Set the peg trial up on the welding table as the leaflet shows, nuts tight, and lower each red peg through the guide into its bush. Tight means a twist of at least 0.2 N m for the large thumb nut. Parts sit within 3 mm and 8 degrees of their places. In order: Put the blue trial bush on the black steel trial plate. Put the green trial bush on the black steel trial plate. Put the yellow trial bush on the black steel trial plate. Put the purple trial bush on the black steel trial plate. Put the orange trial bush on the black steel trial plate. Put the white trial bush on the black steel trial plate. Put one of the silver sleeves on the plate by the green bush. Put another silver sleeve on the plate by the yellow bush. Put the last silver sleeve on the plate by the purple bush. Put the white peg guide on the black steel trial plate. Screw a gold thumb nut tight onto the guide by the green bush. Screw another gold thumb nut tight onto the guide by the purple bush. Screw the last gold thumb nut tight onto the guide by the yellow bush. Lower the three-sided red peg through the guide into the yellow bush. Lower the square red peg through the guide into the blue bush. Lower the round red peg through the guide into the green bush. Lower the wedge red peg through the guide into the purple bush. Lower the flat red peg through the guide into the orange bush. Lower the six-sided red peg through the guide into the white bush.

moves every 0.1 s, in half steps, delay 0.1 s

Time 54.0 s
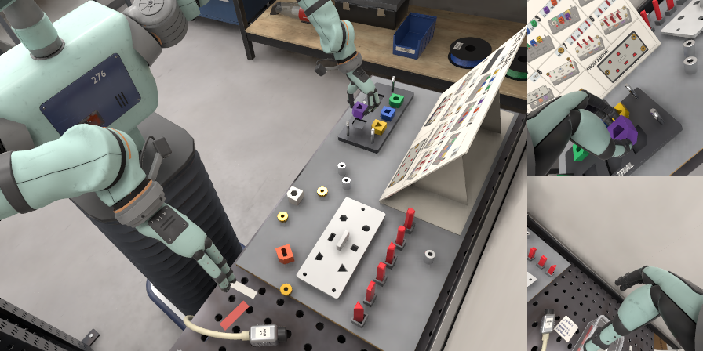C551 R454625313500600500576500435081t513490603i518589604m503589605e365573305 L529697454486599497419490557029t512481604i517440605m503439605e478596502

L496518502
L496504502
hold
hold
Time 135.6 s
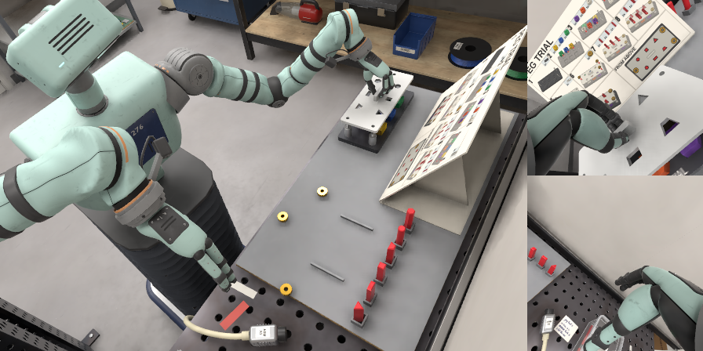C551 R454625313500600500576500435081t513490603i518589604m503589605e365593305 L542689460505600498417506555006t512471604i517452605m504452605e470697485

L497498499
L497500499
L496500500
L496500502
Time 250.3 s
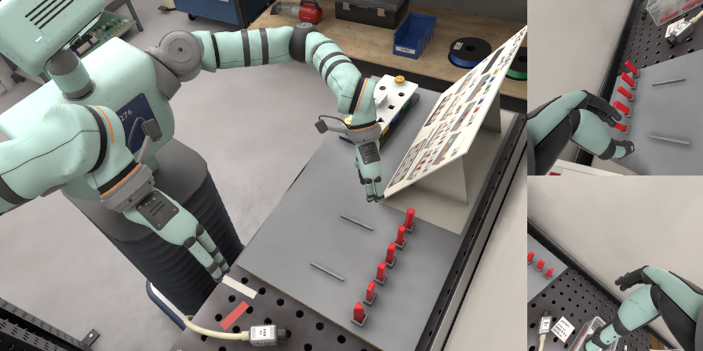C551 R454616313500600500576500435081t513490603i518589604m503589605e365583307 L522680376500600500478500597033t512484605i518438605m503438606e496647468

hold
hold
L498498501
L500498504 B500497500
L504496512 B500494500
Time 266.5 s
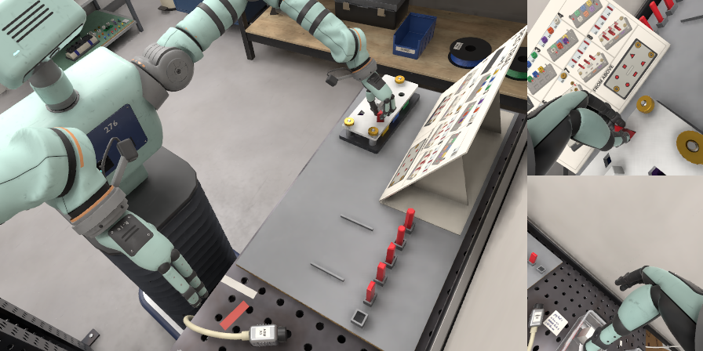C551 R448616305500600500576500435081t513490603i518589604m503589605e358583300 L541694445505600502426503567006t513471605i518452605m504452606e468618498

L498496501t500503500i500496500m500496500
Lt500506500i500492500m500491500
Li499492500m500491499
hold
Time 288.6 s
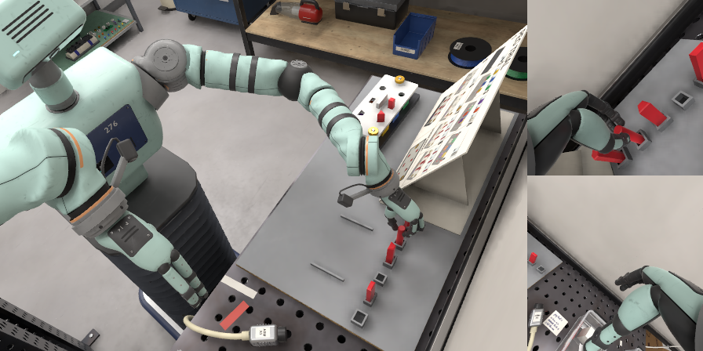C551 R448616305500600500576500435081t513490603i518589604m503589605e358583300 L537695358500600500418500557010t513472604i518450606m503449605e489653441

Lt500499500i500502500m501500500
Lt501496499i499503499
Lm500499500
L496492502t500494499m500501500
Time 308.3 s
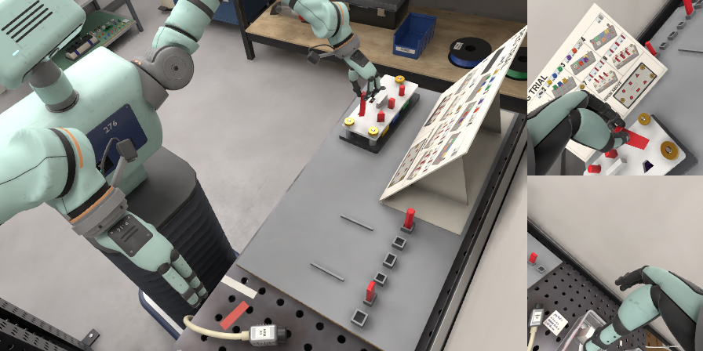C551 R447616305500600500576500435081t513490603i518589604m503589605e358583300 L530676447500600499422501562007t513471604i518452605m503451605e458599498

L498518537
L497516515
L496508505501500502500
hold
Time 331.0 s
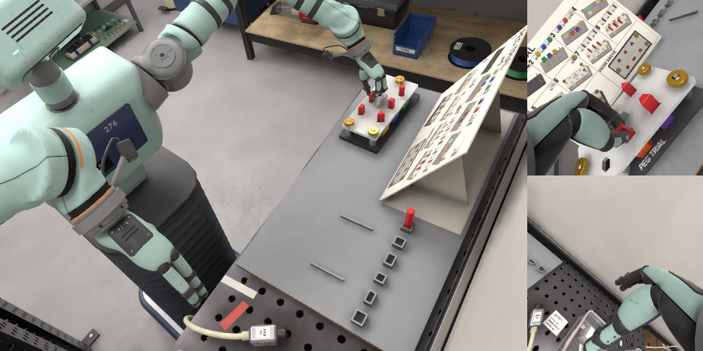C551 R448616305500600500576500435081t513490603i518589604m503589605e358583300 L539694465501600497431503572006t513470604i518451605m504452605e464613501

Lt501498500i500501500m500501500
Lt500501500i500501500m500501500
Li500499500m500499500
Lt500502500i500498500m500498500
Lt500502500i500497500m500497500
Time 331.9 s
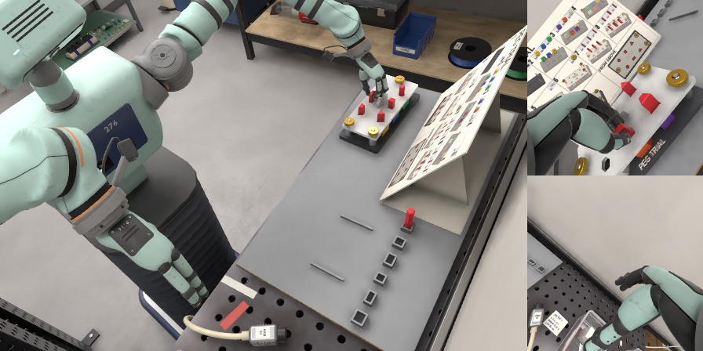C551 R448616305500600500576500435081t513490603i518589604m503589605e358583300 L539694465501600497431503572013t513473605i518447605m504448605e464613500

L496494502
L496492502t499501500
L496486502
L496476500
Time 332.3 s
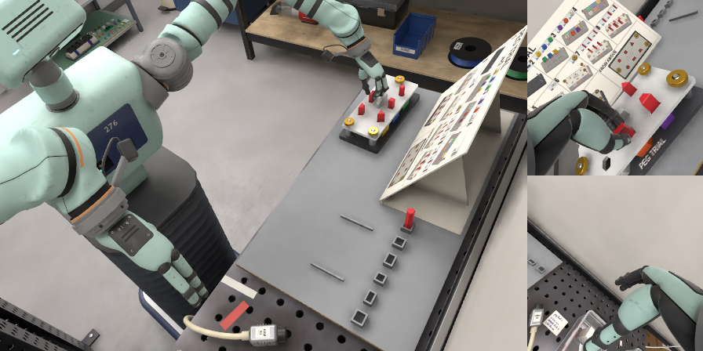C551 R448616305500600500576500435081t513490603i518589604m503589605e358583300 L539693465501600497431503572013t513474605i518448605m504448605e463612501

L497464499
L497456499
L497456499e487498509
L497462499
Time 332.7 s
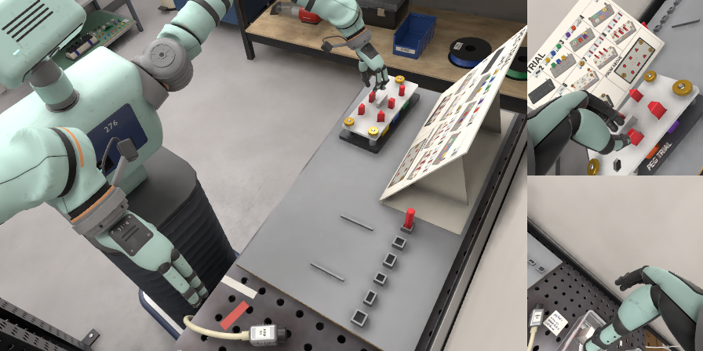C551 R448616305500600500576500435081t513490603i518589604m503589605e358583300 L539686465501600497431503572014t512474605i518448605m504447605e461611502

L497472499
L496484502
L497490499
L497494499
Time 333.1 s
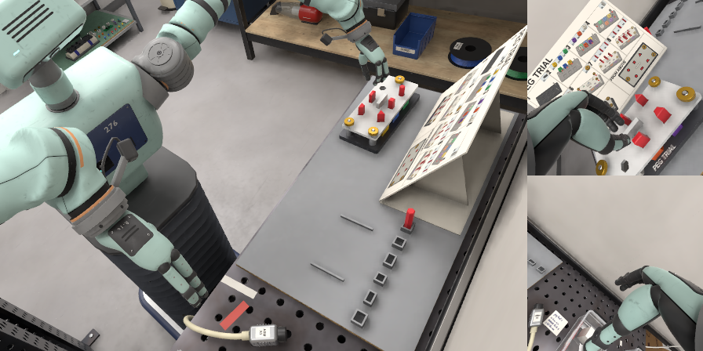C551 R448616305500600500576500435081t513490603i518589604m503589605e358583300 L539681466501600497431503572014t512474605i518448605m504447605e459610504

hold
hold
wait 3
Le505492493
hold
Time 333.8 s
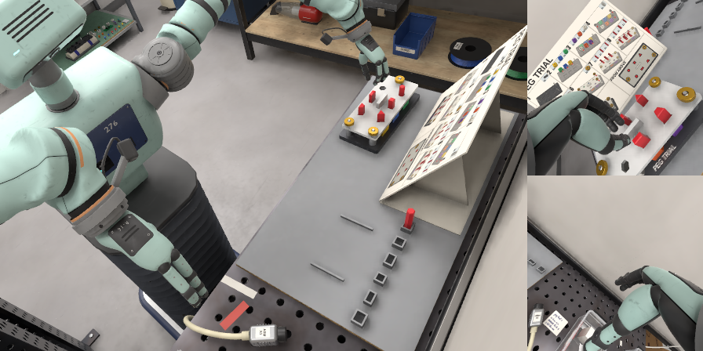C551 R448616305500600500576500435081t513490603i518589604m503589605e358583300 L539681466501600496431503572014t512474605i518448605m504447605e459610504

hold
hold
hold
L497484499
L497472499503500501500
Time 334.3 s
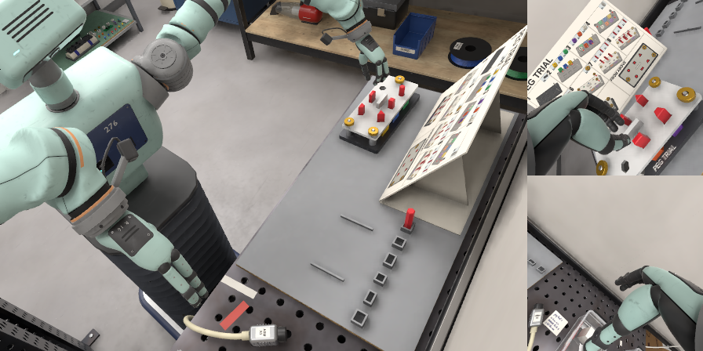C551 R448616305500600500576500435081t513490603i518589604m503589605e358583300 L539681465501600497431503572014t512474605i518448605m504447605e459609503

L497468499505500502500
L497470499505498502500
L497480499
hold
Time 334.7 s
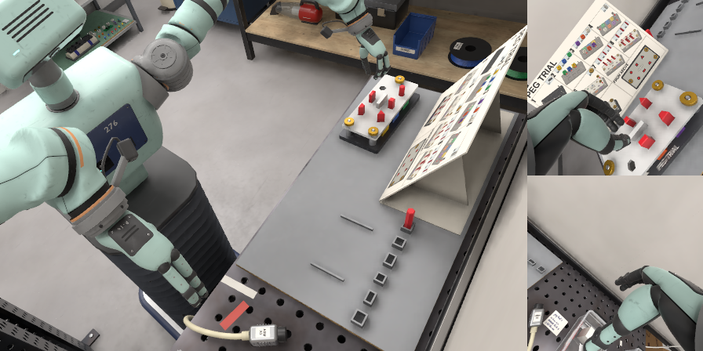C551 R448616305500600500576500435081t513490603i518589604m503589605e358583300 L539676465500600500430500572014t512474605i518448605m504447605e458608503

hold
hold
L495498494501502502500
L486502469501506506500
L471510425498514514500
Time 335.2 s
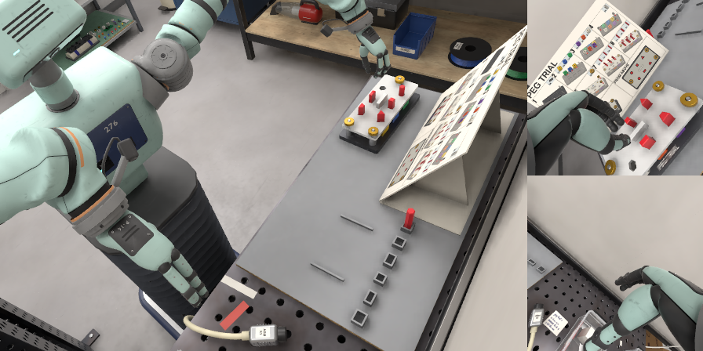C551 R448616305500600500576500435081t513490603i518589604m503589605e358583300 L539675465499600500431500572014t512474605i518448605m504447605e458608503

L448518380501522524500
L423522348506528530500
L399522332512534532500
L380516330519534528500
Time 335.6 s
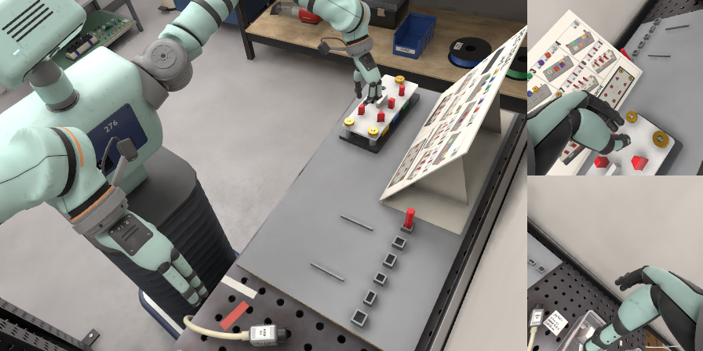C551 R448616305500600500576500435081t513490603i518589604m503589605e358583300 L527680441483598503444487582014t512474605i518448605m504447605e466611498

L370506342522530518500e567552437
L370494359521524503500e562564433
Re503500501 L379482377512516489500e552566431
L395466390501506479500e544566433
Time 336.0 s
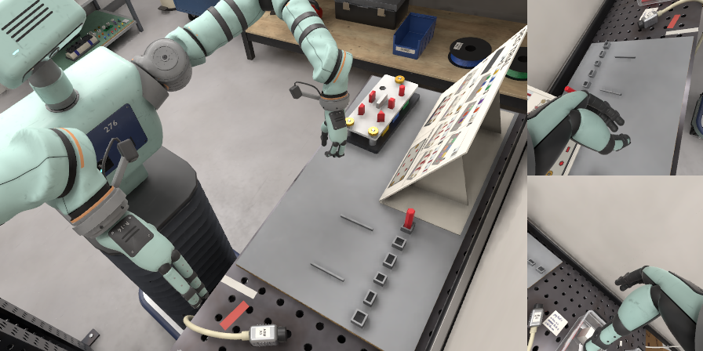C551 R448616305500600500576500435081t513490603i518589604m503589605e358583300 L500682407474593525466467588014t512474605i518448605m504447605e480622485

L412454406488496472500e534564431
L431446421477488473500e525560443
L446444438469484480500e515552450
L461450455469484484500e510544461
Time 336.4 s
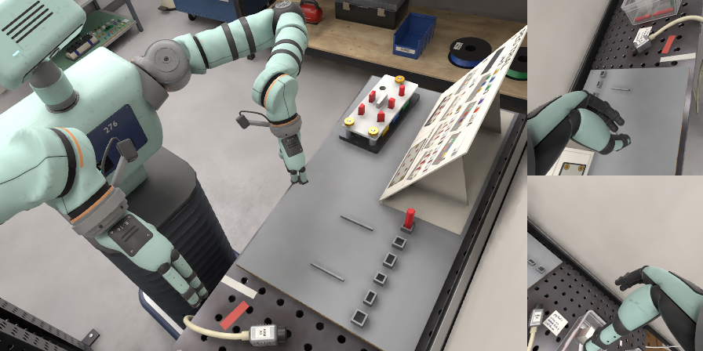C551 R448616305500600500576500435081t513490603i518589604m503589605e358583300 L481673385492598518460480589014t512474605i518448605m504447605e487635471

L475462472477488489500e505532475
L487478487487494496500e502518486
hold
hold
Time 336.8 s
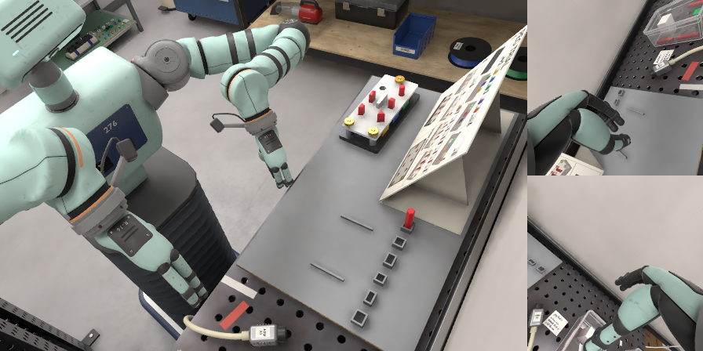C551 R448616305500600500576500435081t513490603i518589604m503589605e358583300 L476665377500600501451500587014t512474605i518448605m504447605e489642465

L498498501
hold
L500498500500498500500
L513502498500496500500
L529506496500494500500
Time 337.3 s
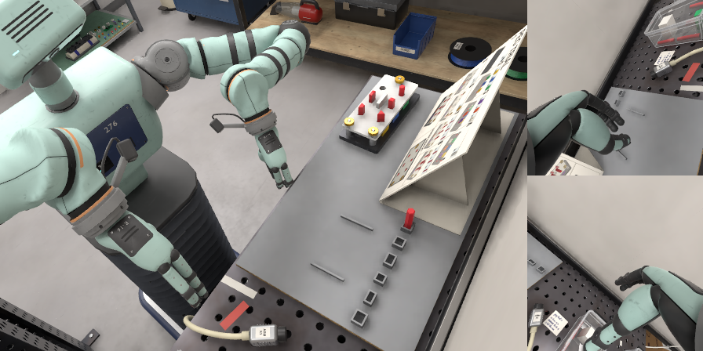C551 R448616305500600500576500435081t513490603i518589604m503589605e358583300 L476665377500600500450500587014t512474605i518448605m504447605e489642465

L554514495500490500500
L574520491500484500500
L587522490499482498500
L591522490499482498500
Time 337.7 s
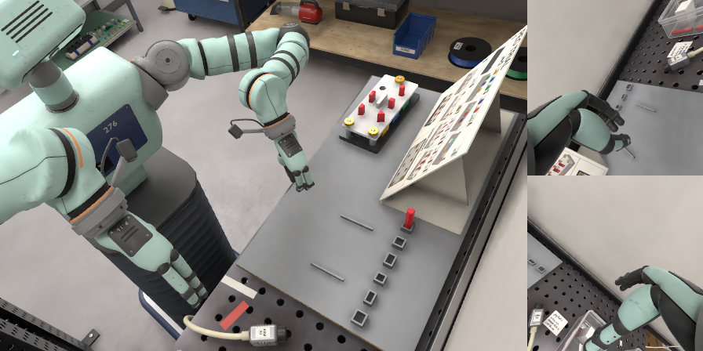C551 R447616305500600500576500435081t513490603i518589604m503589605e358583300 L488669375499600501444499583014t512474605i518448605m504447605e488645465

L591524490499482498500
L593524489499482498500t500503500i500496500m500496500
L593524489499480498500t500507500i500493500m500493500e501528470
L594524490498480496500
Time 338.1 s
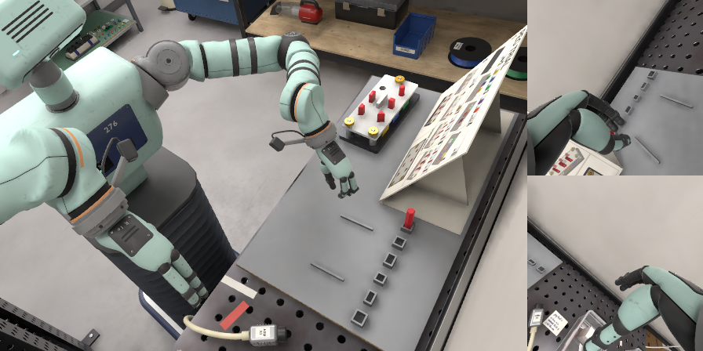C551 R448616305500600500576500435081t513490603i518589604m503589605e358583300 L509674373499600500433499574015t512475605i518447605m504447605e488649462

L593524489498482496500
L591522490501482497500
L585520491501482497500
L574518491498484496500
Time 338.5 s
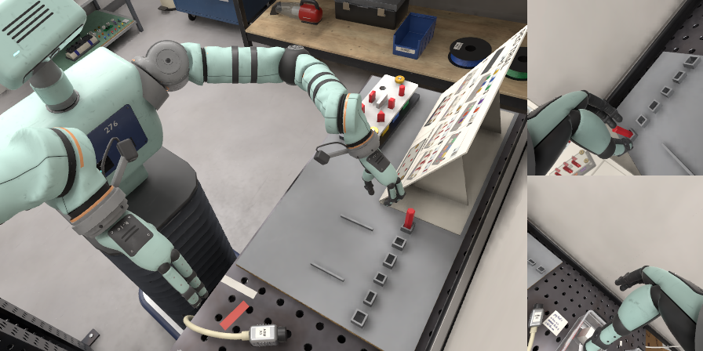C551 R448616305500600500576500435081t513490603i518589604m503589605e358583300 L530680370498600500423499564027t512481605i518441605m503441605e489653454

L553510493498488496500
L529504496500492496500
L513498498
hold
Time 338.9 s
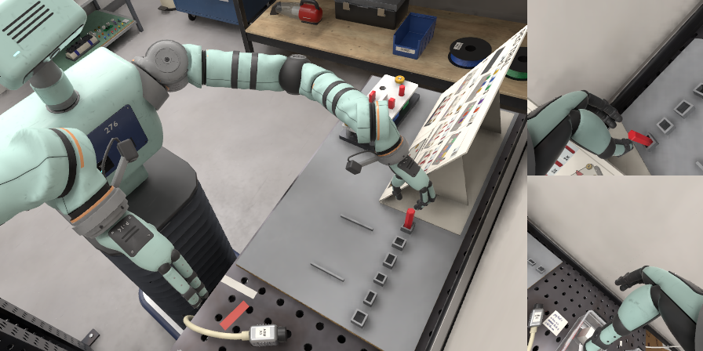C551 R448616305500600500576500435081t513490603i518589604m503589605e358583300 L543684369499600500418499557028t512481605i518441605m503441605e489654447

hold
L496496500500500500500
hold
hold
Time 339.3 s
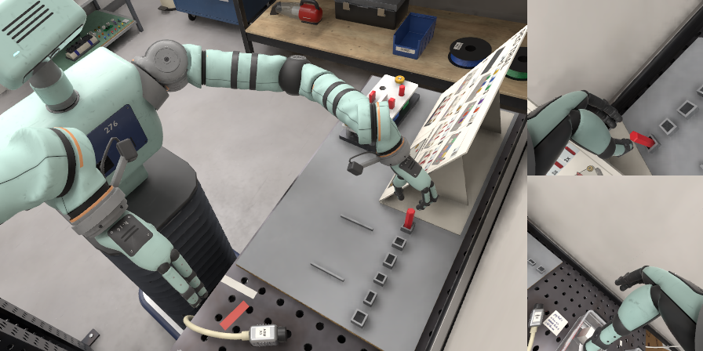C551 R448616305500600500576500435081t513490603i518589604m503589605e358583300 L543684369500600500417500556028t512481605i518441605m503441605e489654446

L498504501
L500512500
L500520500500502500500
L500528500
L500532500
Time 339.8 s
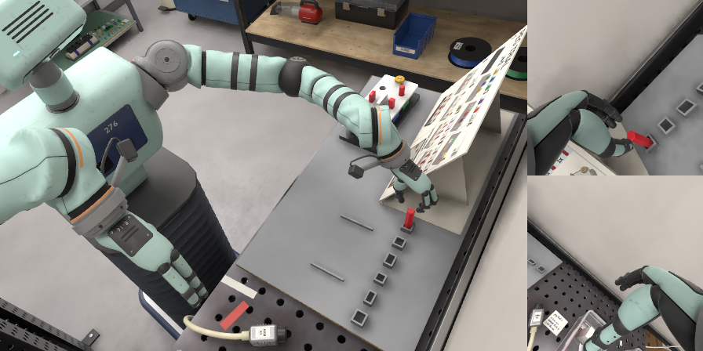C551 R448616305500600500576500435081t513490603i518589604m503589605e358583300 L543687368500600500418500557028t512481605i518441605m503441605e489655446

L498530501t500496500i500503500m500503500
L496522502t501496499m500501499
L496512502t501496499m500502499
L497504499t500499500m500501500
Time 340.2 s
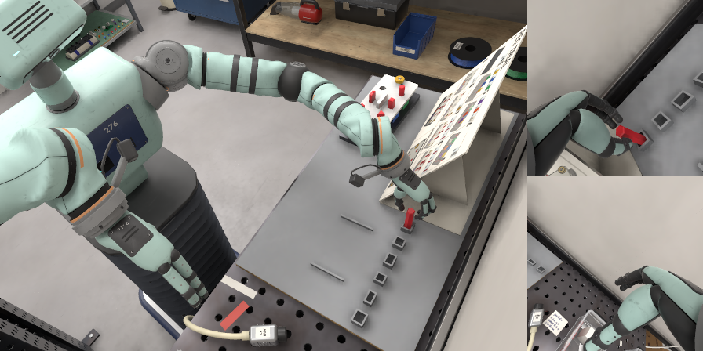C551 R448616305500600500576500435081t513490603i518589604m503589605e358583300 L544694368500600500418500557024t513479604i518443605m504442605e488658446

Lt500498500i500502499
hold
Lt500497500i500503500m500504500
Lt500497501i500503501m500505500
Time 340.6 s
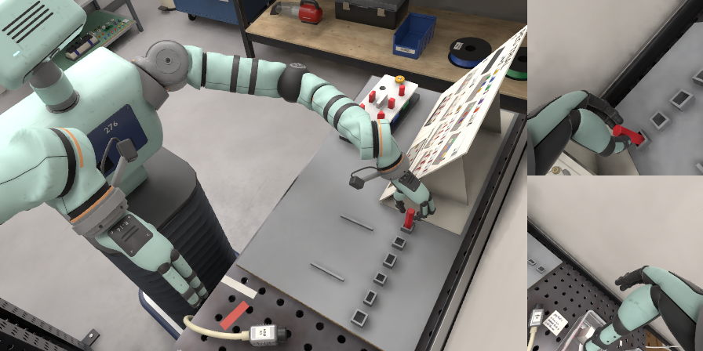C551 R448616305500600500576500435081t513490603i518589604m503589605e358583300 L544695368500600500418500557019t513476604i518445605m504443605e487659446

Lm500505500
Lt500496500i500505500m500505500
Lt500494500i500506500m500505500
Lt500499500i500506500m500501500
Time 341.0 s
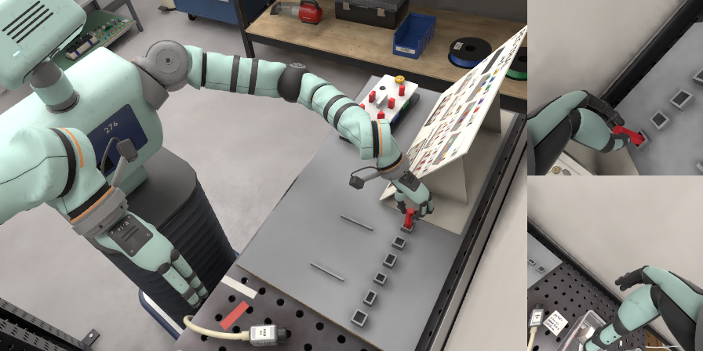C551 R448616305500600500576500435081t513490603i518589604m503589605e358583300 L544695368500600500418500557012t513473605i518449606m503449606e487659446

Lt500497499i500502499m500501499
Lt500495498m500502499
L496496502
L496492502
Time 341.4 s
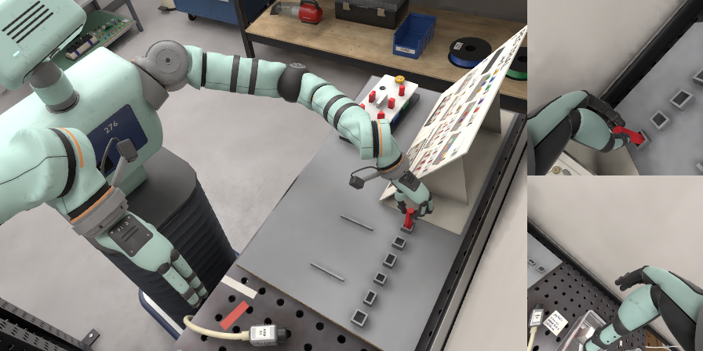C551 R448616305500600500576500435081t513490603i518589604m503589605e358583300 L544695368500600500418500557010t513472605i518451605m503449606e487659446

L498488501i499502499
L497482499
L496474500
L496468502
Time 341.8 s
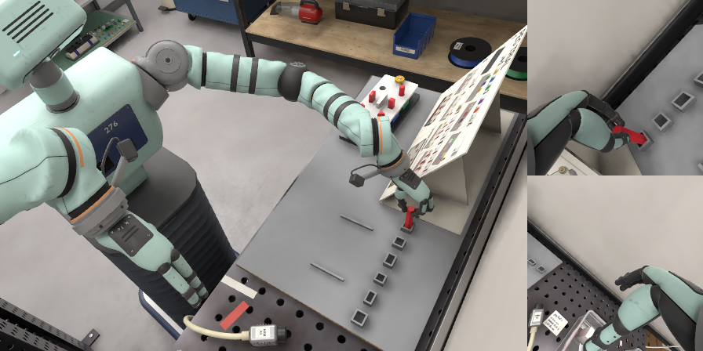C551 R448616305500600500576500435081t513490603i518589604m503589605e358583300 L544693368500600500418500557010t513472605i518451605m503449606e488658446

L498464501
L497466499
L496472500
L498482501
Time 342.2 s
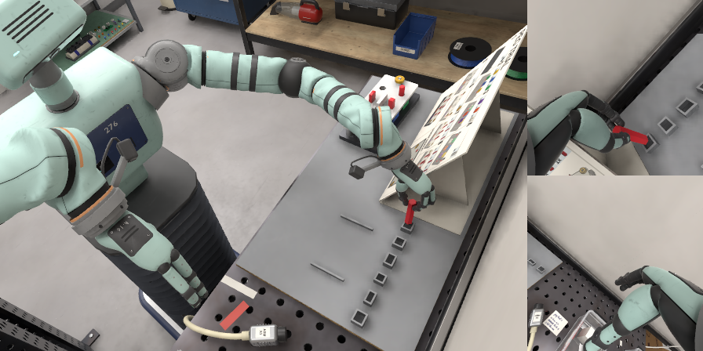C551 R448616305500600500576500435081t513490603i518589604m503589605e358583300 L544686368500600500418500557010t513472604i518451605m503449606e489655446

L498492501
hold
hold
L488490504
L479480508
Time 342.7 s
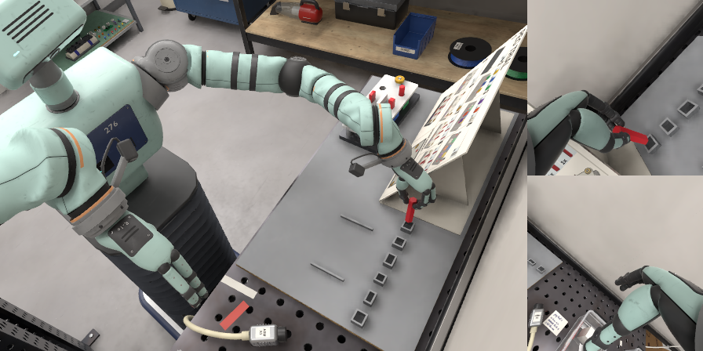C551 R448616305500600500576500435081t513490603i518589604m503589605e358583300 L544685368500600500418500557010t513472604i518451605m503449606e489654446

L464466514
L454454519
L452448533t499497499i500501500
L456452549
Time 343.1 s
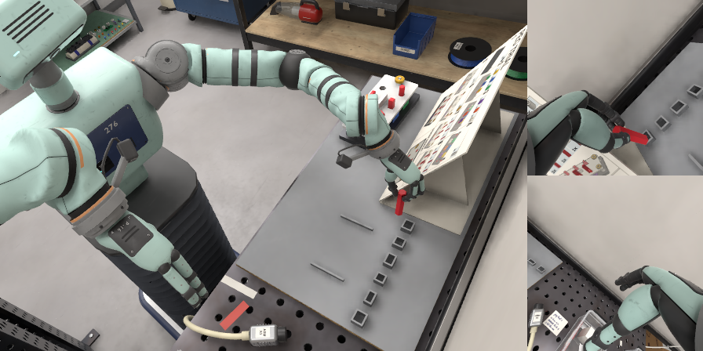C551 R448616305500600500576500435081t513490603i518589604m503589605e358583300 L537679371500600500418500557010t513472604i518451605m503449606e489652451

L472464568
L491476583501502502500
L505486594
L515494600501502502500
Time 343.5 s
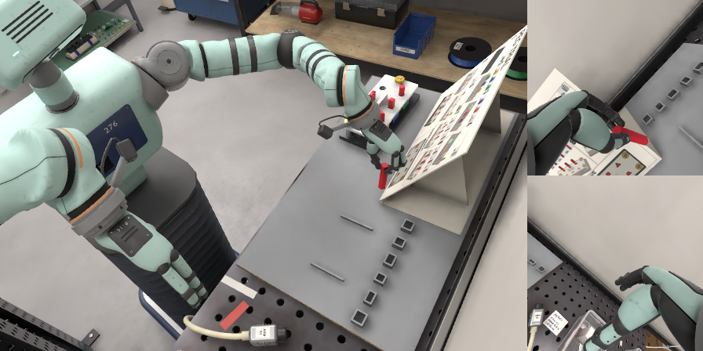C551 R447616305500600500576500435081t513490603i518589604m503589605e358583300 L531672385501600500418501558010t513472604i518451605m503449606e487647467

L517496604
L517498604500502500500
L516498602500504500500
L516496602e461474560
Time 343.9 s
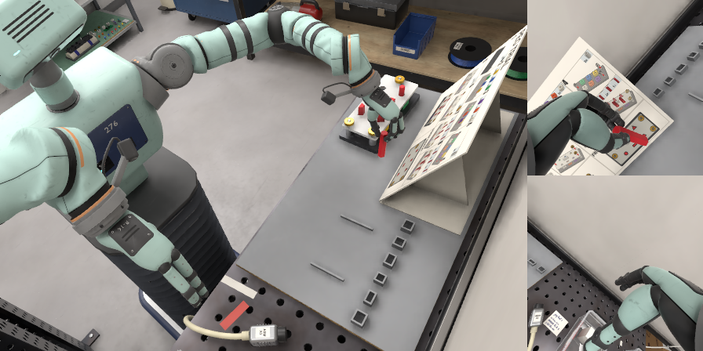C551 R448616305500600500576500435081t513490603i518589604m503589605e358583300 L535671408500600499419501559010t513472604i518451605m503449606e480641486

L516496602
L516498602501502502500
L516496602
Re502502499 L514496603e468506534
